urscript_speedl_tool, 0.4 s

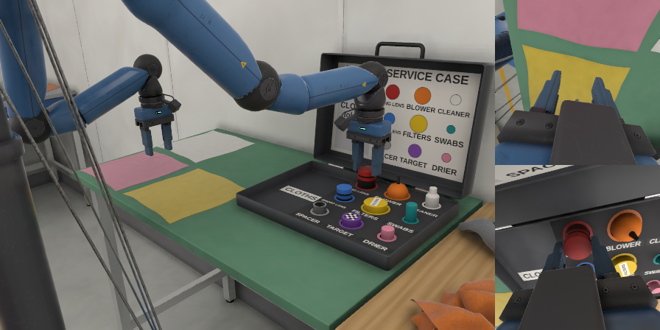R 273 422 1032, 0 100 0, 67 0 -75, 43. L -275 395 1195, 0 100 0, 75 0 67, 51. Base. Camera 498, -2 36 93, 100 6 0

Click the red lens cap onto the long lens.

speedl(in_tool([-0.002, 0.000, 0.017, 0.00, 0.00, 0.00]), a=5) # right
rq_move(164) # right
speedl(in_tool([0.000, 0.000, 0.000, 0.00, 0.00, 0.00]), a=5) # left
rq_move(117) # left
set_base([0.000, 0.000, 0.000])
